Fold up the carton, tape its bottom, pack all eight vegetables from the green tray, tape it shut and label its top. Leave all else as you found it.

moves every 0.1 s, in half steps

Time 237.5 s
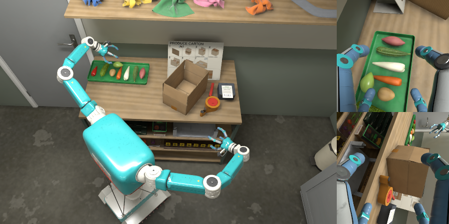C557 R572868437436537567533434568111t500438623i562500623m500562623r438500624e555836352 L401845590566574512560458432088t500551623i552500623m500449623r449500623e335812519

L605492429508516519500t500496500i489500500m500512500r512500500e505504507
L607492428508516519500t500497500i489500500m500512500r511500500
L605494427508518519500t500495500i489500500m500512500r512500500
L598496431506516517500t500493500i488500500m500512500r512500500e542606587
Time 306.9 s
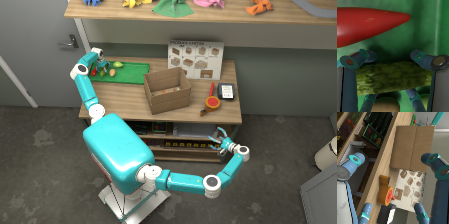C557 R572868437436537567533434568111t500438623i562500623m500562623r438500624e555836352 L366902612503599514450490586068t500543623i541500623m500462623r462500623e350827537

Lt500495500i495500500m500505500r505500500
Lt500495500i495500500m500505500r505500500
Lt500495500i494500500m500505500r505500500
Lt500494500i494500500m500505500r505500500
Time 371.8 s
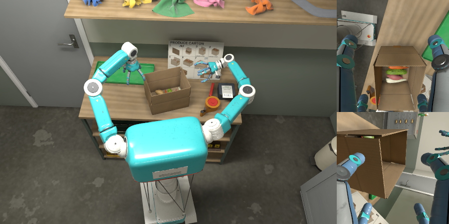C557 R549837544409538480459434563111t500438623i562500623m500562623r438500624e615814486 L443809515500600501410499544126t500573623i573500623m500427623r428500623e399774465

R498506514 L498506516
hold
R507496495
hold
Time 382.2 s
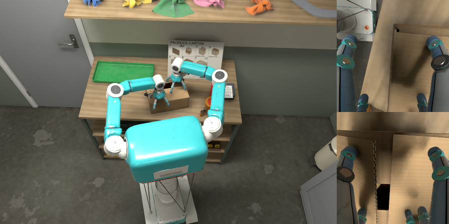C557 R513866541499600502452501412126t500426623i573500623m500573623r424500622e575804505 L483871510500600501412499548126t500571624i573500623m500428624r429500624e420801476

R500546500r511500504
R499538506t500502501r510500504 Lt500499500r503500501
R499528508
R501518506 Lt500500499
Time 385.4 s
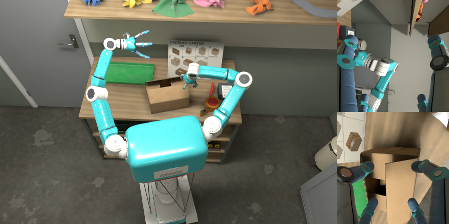C557 R532841527493594533446524419077t500455623i545500623m500545623r455500623e604789489 L469762533596521520500431572126t500573624i573500623m500428624r427500623e397796469

L498498498
hold
hold
hold
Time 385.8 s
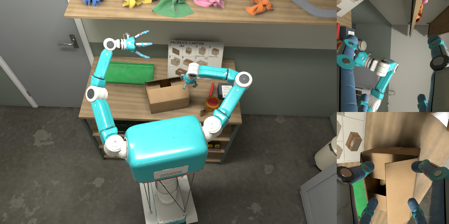C557 R532841527493594533446524419077t500455623i545500623m500545623r455500623e604789489 L469762533596521520500431572126t500573624i573500623m500428624r427500623e397796469

L500498496
L502498496
hold
hold
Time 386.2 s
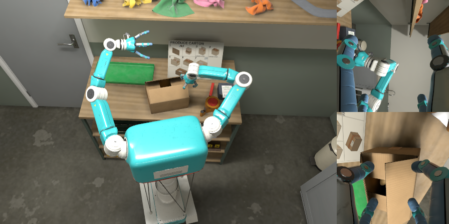C557 R532841527493594533446524419077t500455623i545500623m500545623r455500623e604789489 L469763533596521520500431572126t500573624i573500623m500428624r427500623e397796469

hold
R500496498 L500498498
L500500498
Re500500498 L500504498e500506500
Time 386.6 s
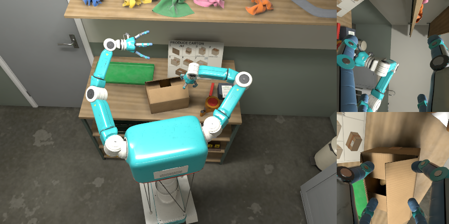C557 R532841527493594533446524419077t500455623i545500623m500545623r455500623e604789489 L469763533596521520500431572126t500573624i573500623m500428624r427500623e397796469

R500496496 L500508498e500512500
L500512498e500512502
Re500510498 L500514496e498516500
Re498512498 L500516496e498520500
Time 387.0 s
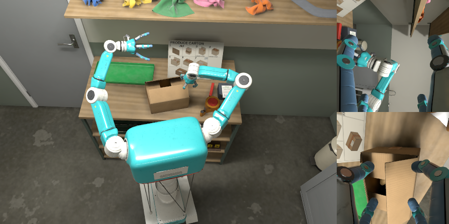C557 R532841527493594533446524419077t500455623i545500623m500545623r455500623e604790488 L469767533596521520500431572126t500573624i573500623m500428624r427500623e396799469

Re498516498 L500520498e500522502
Re498516498 L502522498e500524502
R502494498e498518498 L502526498e498528502
Re498520498 L500528498e498532502
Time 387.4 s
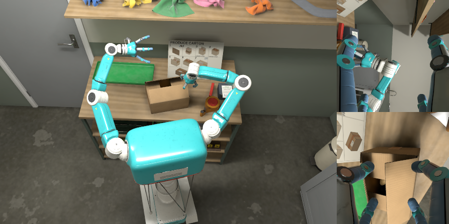C557 R532840527493594532446524419077t500455623i545500623m500545623r455500623e604794488 L469772533596521520500431572126t500573624i573500623m500428624r427500623e396805469

Re498522500 L498530498e498534502
Re496524500 L500532498e498536502
Re496526500 L500536498e498538502
R500496496e494528499 L500536496e498542502
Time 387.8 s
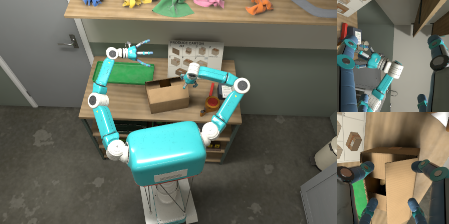C557 R532840527493594532446524419077t500455623i545500623m500545623r455500623e603799487 L469781533596521520500431572126t500573624i573500623m500428624r427500623e395813470

Re494528499 L500536496e496542504
Re494526499 L500538498e496542504
Re494526501 L500542498e496544504
Re494528501 L500542498e494546503
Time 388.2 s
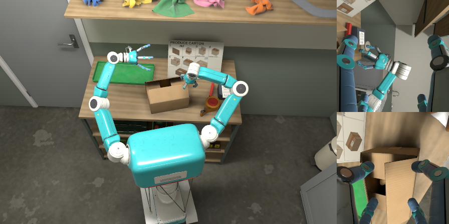C557 R532840527493594533446524419077t500455623i545500623m500545623r455500623e602805487 L469790533596521520500431572126t500573624i573500623m500428624r427500623e394822470

Re492528501 L500542498e494546503
R500496496e492528501 L500544498e494546503
Re492528503 L500544498e494548503
Re492528503 L500538498e496542504
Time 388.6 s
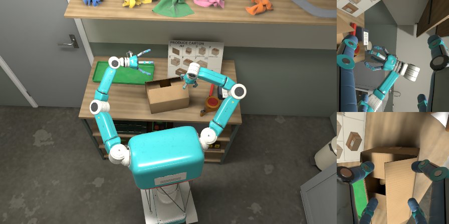C557 R532840527493594533446524419077t500455623i545500623m500545623r455500623e600811488 L469800533596521520500431572126t500573624i573500623m500428624r427500623e393832471

Re490528503 L500538498e496542504
R500498496e490530503 L500538498e495544506
Re490530503 L500538498e495544506
Re487530505 L502538496e495544506
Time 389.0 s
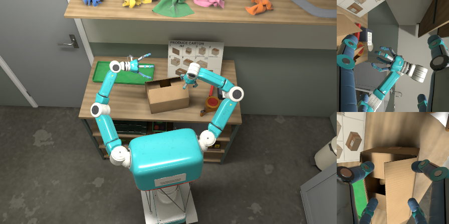C557 R532840527493594533446524419077t500455623i545500623m500545623r455500623e598817488 L469809534596521520500431572126t500573624i573500623m500428624r427500623e392842472

Re487530505 L502542496e493546505
R500498498e487530505 L500540498e493546505
Re485530504 L500538498e495546506
R500498496e485530504 L500536498e495544507
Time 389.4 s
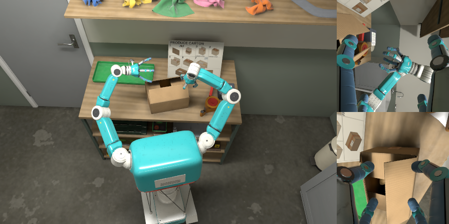C557 R532840527493594533446524419077t500455623i545500623m500545623r455500623e595824489 L469818534596521520500431572126t500573624i573500623m500428624r427500623e390852473

Re485530506 L500536498e495542507
Re485528506 L500534498e495540507
Re483526504 L500530496e495538507
Re483524504 L500528496e495536506
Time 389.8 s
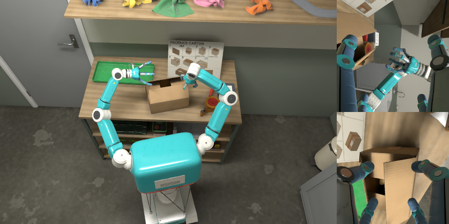C557 R532840527493594533446524419077t500455623i545500623m500545623r455500623e592830490 L469826533596521520500431572126t500573624i573500623m500428624r427500623e389860475

R500498498e485522504 L500526498e495534506
Re490518503 L500524498e495530506
Re492514501 L500522496e496526504
Re492510499 L500518496e496522504
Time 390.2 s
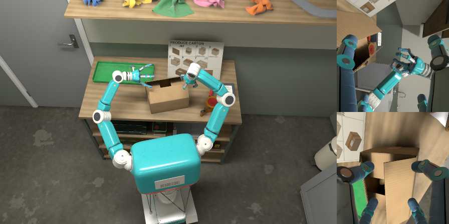C557 R532840527493594533446524420077t500455623i545500623m500545623r455500623e589834491 L469832533596521520500431572126t500573624i573500623m500428624r427500623e388867476

R500500498e494508495 L500516498e498520504
Re496506496 L502512498e498516504
L502508498e498514502
L500506496
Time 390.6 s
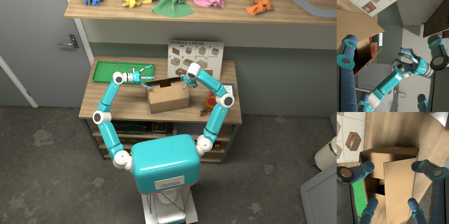C557 R532840527493594533446524419077t500455623i545500623m500545623r455500623e587835490 L469835533596521520500431572126t500573624i573500623m500428624r427500623e388870477

R500500498
hold
hold
hold
R540516521495480491500e526502483
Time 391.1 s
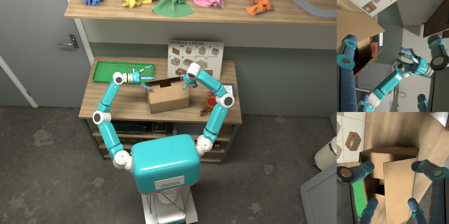C557 R532841527493594533446524420077t500455623i545500623m500545623r455500623e587835490 L469835533596521520500431572126t500573624i573500623m500428624r427500623e387871476

R579534545490460485500e545506473
R596542555488454483500e547514479
R590544555488452483500e537518490
R585552550488452485500e532526500
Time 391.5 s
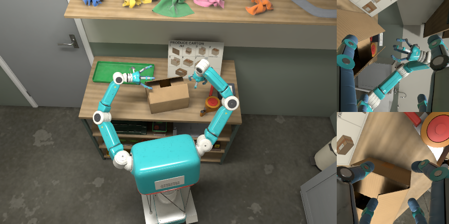C557 R548848536495597523472521406077t500455623i545500623m500545623r455500623e596837486 L469835533596521520500431572126t500573624i573500623m500428624r427500623e387871477

R581562547487452487500
R574574543489452489500
R566582540489452491500
R566586538489450491500
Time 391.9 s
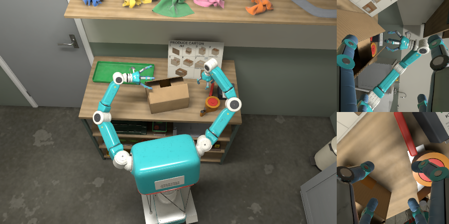C557 R564863546497599512509512401077t500455623i545500623m500545623r455500623e603846488 L469835533596521520500431572126t500573624i573500623m500428624r427500623e387871477

R564586537489450493500
R564586537489452493500
R560580535489456495500
R538550520494470497500
